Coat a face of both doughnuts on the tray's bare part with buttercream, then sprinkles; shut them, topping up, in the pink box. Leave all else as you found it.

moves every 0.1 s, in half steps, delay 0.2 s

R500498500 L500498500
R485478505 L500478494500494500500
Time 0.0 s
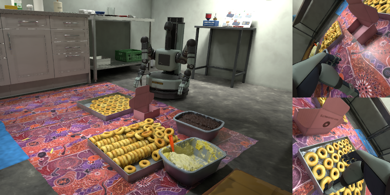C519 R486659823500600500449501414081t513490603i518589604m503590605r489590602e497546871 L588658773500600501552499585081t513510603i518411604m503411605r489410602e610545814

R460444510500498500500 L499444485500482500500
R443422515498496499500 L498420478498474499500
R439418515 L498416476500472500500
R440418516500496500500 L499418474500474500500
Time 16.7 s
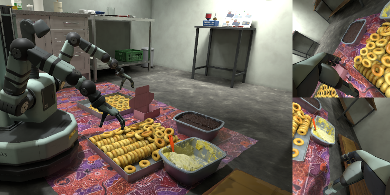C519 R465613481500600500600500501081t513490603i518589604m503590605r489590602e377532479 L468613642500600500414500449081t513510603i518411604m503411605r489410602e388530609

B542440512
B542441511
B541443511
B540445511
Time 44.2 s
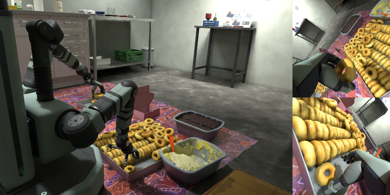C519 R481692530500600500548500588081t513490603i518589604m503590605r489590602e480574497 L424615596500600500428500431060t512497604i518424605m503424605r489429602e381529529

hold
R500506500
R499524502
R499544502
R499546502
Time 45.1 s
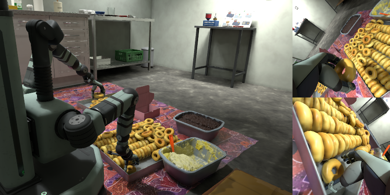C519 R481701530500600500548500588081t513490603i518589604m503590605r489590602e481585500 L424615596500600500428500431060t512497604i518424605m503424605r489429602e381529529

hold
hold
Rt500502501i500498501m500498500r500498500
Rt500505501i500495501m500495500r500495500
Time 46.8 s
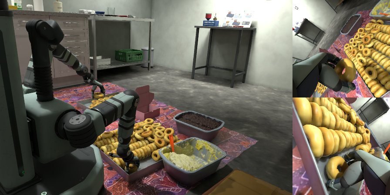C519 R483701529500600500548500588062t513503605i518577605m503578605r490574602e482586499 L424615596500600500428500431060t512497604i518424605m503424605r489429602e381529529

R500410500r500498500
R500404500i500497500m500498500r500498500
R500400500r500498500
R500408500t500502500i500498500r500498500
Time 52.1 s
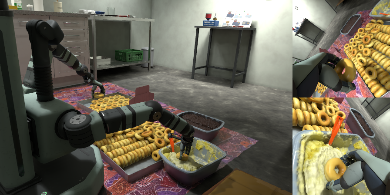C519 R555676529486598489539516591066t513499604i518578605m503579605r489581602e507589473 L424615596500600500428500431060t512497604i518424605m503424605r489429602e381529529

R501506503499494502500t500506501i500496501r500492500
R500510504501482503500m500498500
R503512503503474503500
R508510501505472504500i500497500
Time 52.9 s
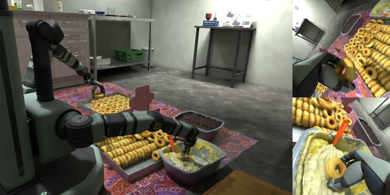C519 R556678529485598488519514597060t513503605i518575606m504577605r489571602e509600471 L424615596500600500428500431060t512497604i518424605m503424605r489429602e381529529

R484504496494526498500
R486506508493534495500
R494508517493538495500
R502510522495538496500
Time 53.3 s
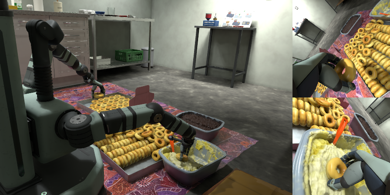C519 R553678527485598488532516593059t512504605i518575606m503577605r489572602e508591471 L424615596500600500428500431060t512497604i518424605m503424605r489429602e381529529

R509510521497530497500
R514510514497520497500
R514508503498506499500
R510506491502490501500t500504500
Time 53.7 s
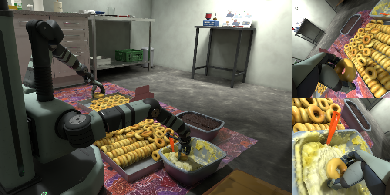C519 R554679531485598489554518582059t512503605i518574606m503576605r489572602e505588476 L424615596500600500428500431060t512497604i518424605m503424605r489429602e381529529

R504502484504478501500
R495502490503470503500t500504500i500498500m500499500
R493502495503474503500t500502500i500499500m500499500
Rt500498500i500503500m500503500r500505500
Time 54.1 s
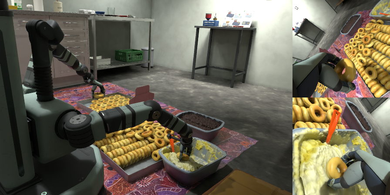C519 R555679529486598489547517587058t513504605i518574606m503576605r489572602e506590475 L424615596500600500428500431060t512497604i518424605m503424605r489429602e381529529

R498504499t500492500i500508500m500506500r500510500
Rt500491500i500508500m500507500r500511500
Rt500493500i500506500
Rt500495500
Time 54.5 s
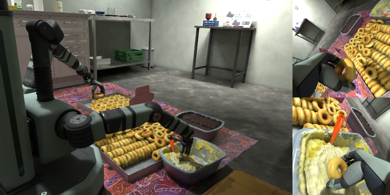C519 R554679529486598488539516591068t513500605i518580606m503580605r489578603e507591473 L424615596500600500428500431060t512497604i518424605m503424605r489429602e381529529

R502498501t500496499
R501490503
R503488503496518499500
R503492503491552495500t500501500
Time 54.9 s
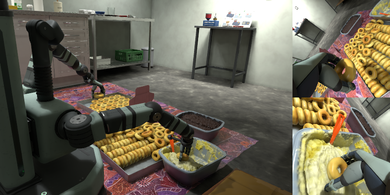C519 R554679529485598488539516591076t513495605i518584606m503584605r489583603e507591473 L424615596500600500428500431060t512497604i518424605m503424605r489429602e381529529

R501498503488578491500
R500500500487586489500
R500502500487588489500
R499502502487588489500
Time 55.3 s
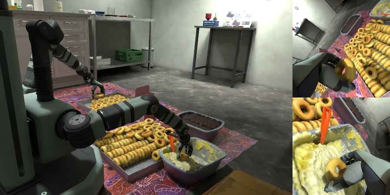C519 R555677529485598488572519567077t513494604i518584606m503584605r489584603e503584477 L424615596500600500428500431060t512497604i518424605m503424605r489429602e381529529

R499504502490568492500
R499504502495534496500
hold
hold
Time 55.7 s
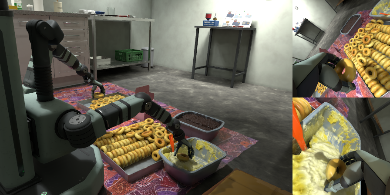C519 R555676529485598489597517519077t513495604i518584606m503584605r489584603e496586487 L424615596500600500428500431060t512497604i518424605m503424605r489429602e381529529

R499502502498500499500t500504500i500497500m500497500r500498500
Rt500506500i500496500m500495500r500496500
Rm500495500
R500504500t500505500i500497500m500495500r500496500
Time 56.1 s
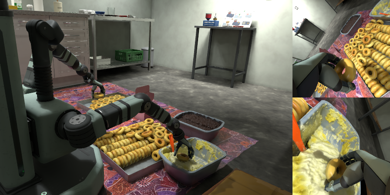C519 R555676529485598489597517517073t513497604i518582606m503583605r489583602e495587488 L424615596500600500428500431060t512497604i518424605m503424605r489429602e381529529

Ri500497500m500495500r500496500
Ri500497500r500496500
Ri500497500
Rt500505500i499500500m500499500r500497500
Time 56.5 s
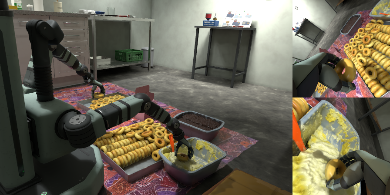C519 R554677529485598488597517517065t513501604i518578606m503578605r489577602e495587489 L424615596500600500428500431060t512497604i518424605m503424605r489429602e381529529

Rt500506500i500499500m500499500r500497500
Rt500506500
R502506501502494501500t500505500m500498500
R504510500504482501500t500505500i500498500m500497500r500498500
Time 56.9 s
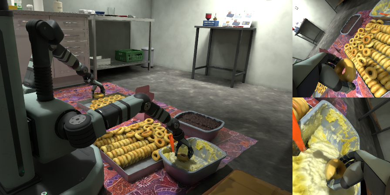C519 R554677529485598488597517517062t513503604i517577606m503578605r489574602e495587489 L424615596500600500428500431060t512497604i518424605m503424605r489429602e381529529

R506510496503474503500
R507508492503472503500t500505500
R499508491503478503500r500498500
R489504489m500498500
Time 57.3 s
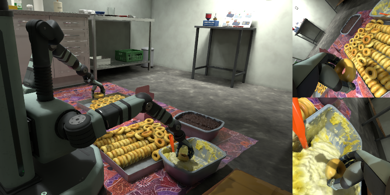C519 R555677529485598488594517531060t513504604i518576606m503577605r489573602e497585486 L424615596500600500428500431060t512497604i518424605m503424605r489429602e381529529

R482504495500504500500t499503500
R481506504496518499500
R489508513494526498500
R497510518494534498500i500499500
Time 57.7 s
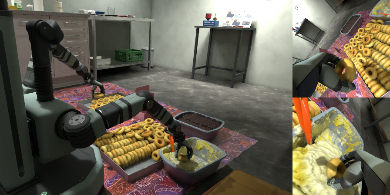C519 R553677527486598489592517534059t513505604i518577605m503577605r489572602e498582484 L424615596500600500428500431060t512497604i518424605m503424605r489429602e381529529

R509512516495538496500t500502500
R517512513495538496500
R520510503495530496500
R517508496497520497500
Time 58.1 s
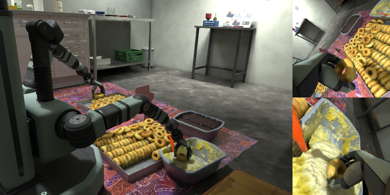C519 R554678530485598489598516510059t512504604i517576605m503576605r489572602e494588490 L424615596500600500428500431060t512497604i518424605m503424605r489429602e381529529

R511506489500506500500t500503501
R499504487502490501500
R493502491504478501500
R489502502503472503500
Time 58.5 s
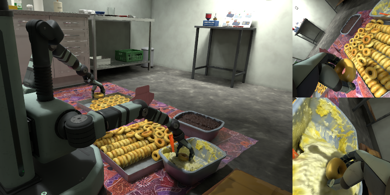C519 R556679529485598489599515500060t513503604i517576605m503576605r489572602e493596492 L424615596500600500428500431060t512497604i518424605m503424605r489429602e381529529

R491504507503476503500t499502500m500499500r501500500
Rt499498500i500503500m500502500r500505500
Rt500493500i500506500m500506500r500510500
Rt500492500i500506500m500507500r500511500
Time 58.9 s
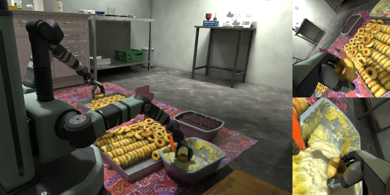C519 R554679529486598489597516517060t513504605i518577605m503576605r489572602e495588489 L424615596500600500428500431060t512497604i518424605m503424605r489429602e381529529

R500504500t500493500i500504500m500505500
hold
Rt500499500
hold
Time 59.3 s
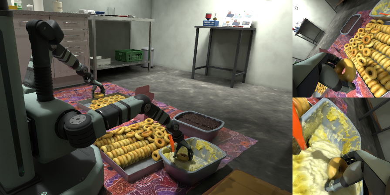C519 R554679529485598489597516517076t513495605i518583605m503584605r489583603e495588489 L424615596500600500428500431060t512497604i518424605m503424605r489429602e381529529

hold
R499508497
R499514497t500501500i500499500m500498500r500499500
R499512497t500504500i500495500m500495500r500496500
hold
Rt500504500i500495500m500495500r500496500
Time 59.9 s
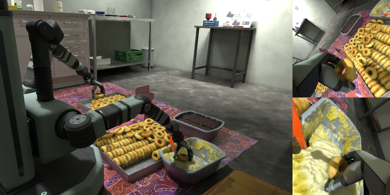C519 R554680528485598489597516517076t513495605i518583605m503584605r489584602e495588489 L424615596500600500428500431060t512497604i518424605m503424605r489429602e381529529

Rt500504500i500494500m500495500r500496500
Rt500505500r500496500
Rt500501500i500498500m500499500
Rt500506501i500496501m500499500r500495500
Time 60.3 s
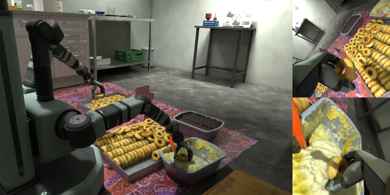C519 R554680528486598489597516517069t513498604i518580605m503578605r490579602e495588488 L424615596500600500428500431060t512497604i518424605m503424605r489429602e381529529

R500502500m500498500r500495500
R500490500
R500472500
R500440500500498500500
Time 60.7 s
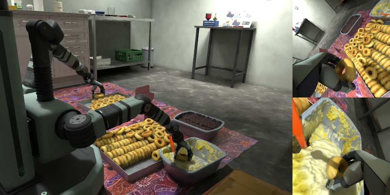C519 R554680528485598489597516517064t513501605i518578605m503576605r490573602e495588488 L424615596500600500428500431060t512497604i518424605m503424605r489429602e381529529

R496418499500496500500
R483412494503488499500i500498500
R467416485505478498500
R457420479505470498500e489396438
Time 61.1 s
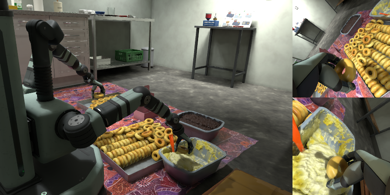C519 R553666528486598489597516519062t513502605i518576606m503576605r490572602e495578487 L424615596500600500428500431060t512497604i518424605m503424605r489429602e381529529

R451424477505466498500
R449424476508466497500
R447424476508466497500
R448426474508464497500
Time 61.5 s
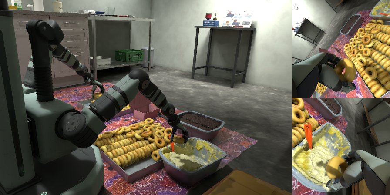C519 R544648523491599491590512541061t513502605i518576606m503576605r490572602e492557475 L424615596500600500428500431060t512497604i518424605m503424605r489429602e381529529

R448426474506464496500
R450424475505466498500
R449424476507466498500
R450426475508466497500
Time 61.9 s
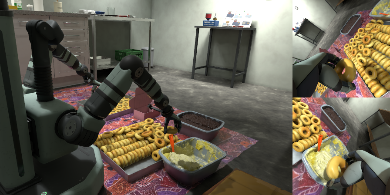C519 R533632518497600495577505564061t513502605i518576606m503576605r490572602e486541459 L424615596500600500428500431060t512497604i518424605m503424605r489429602e381529529

R452430475506468496500
R469458486503480499500
R491488496
R500502500499498502500
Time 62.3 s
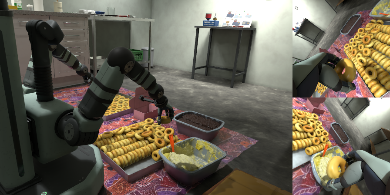C519 R522616513501600500560500580061t513502605i518576606m503576605r490572602e478532442 L424615596500600500428500431060t512497604i518424605m503424605r489429602e381529529

hold
hold
hold
B500503499
B500507497
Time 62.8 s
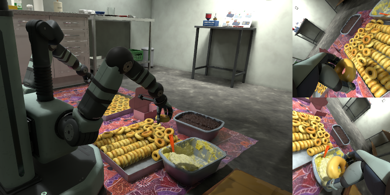C519 R522615512500600500558500581061t513502605i518576606m503576605r490572602e477532439 L424615596500600500428500431060t512497604i518424605m503424605r489429602e381529529

B500513494
B500518491
B500523488
B501528486
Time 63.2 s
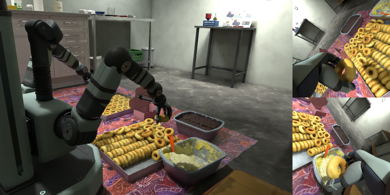C519 R521615513500600500559500581061t513502605i518576606m503576605r490572602e475532441 L424615597500600500427500431060t512497604i518424605m503424605r489429602e379529531

B501533484
B501538482
B501542479
B501546476
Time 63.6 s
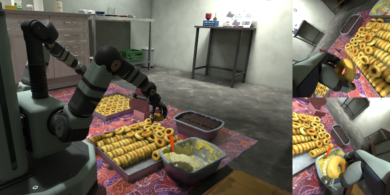C519 R515615515500600500562500579061t513502605i518576606m503576605r490572602e466532445 L421615603500600500425500434060t512497604i518424605m503424605r489430602e374529539

B502550474
B502554473
B502558471
B502562470
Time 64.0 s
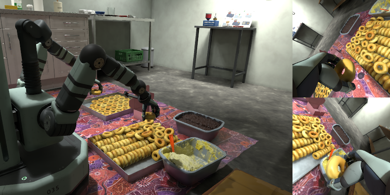C519 R503615520500600500568500574061t513502605i518576606m503576605r490572602e450532453 L416615614500600500420500440060t512497604i518424605m503424605r489430602e365529554

B502565468
B503567467
B503569465
B503571464
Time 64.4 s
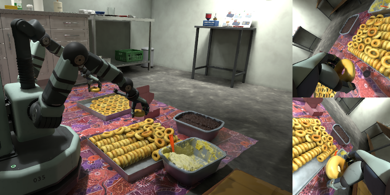C519 R490615528500600500574500567061t513502605i518576606m503576605r490572602e431532466 L411615630500600500415500447060t512497604i518424605m503424605r489430602e355529574

B503574462
B503575463
B503575463
B503575462
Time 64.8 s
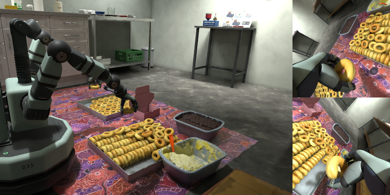C519 R475615538500600500581500559061t513502605i518576606m503576605r490572602e409532483 L408614647500600501410500457060t512497604i518424605m503424605r489430602e345529598

R500502500 B503575462
B504576462
B504576463
B503574463
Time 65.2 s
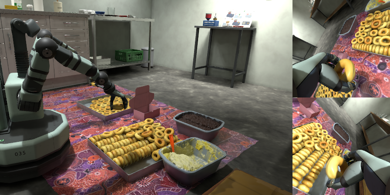C519 R460615551500600500587500550061t513502605i518576606m503576605r490572602e389532503 L406615667500600500406500467060t512497604i518424605m503424605r489430602e338529625

B502574463
B502571464
B503569465
B503567467
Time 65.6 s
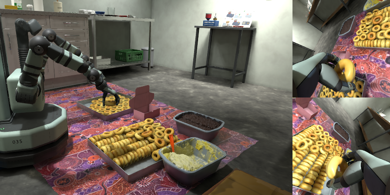C519 R448616566500600500592500540061t513502605i518576606m503576605r490572602e371532526 L406615687500600500402500478060t512497604i518424605m503424605r489430602e334529652

B503565469
B503562469
B502559470
B501555472
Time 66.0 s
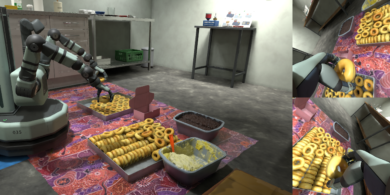C519 R437616580500600500595500530061t513502605i518576606m503576605r490572602e357532548 L409615705500600500401500488060t512497604i518424605m503424605r489430602e333529677

B501551475
B501547477
B501542478
B501538480
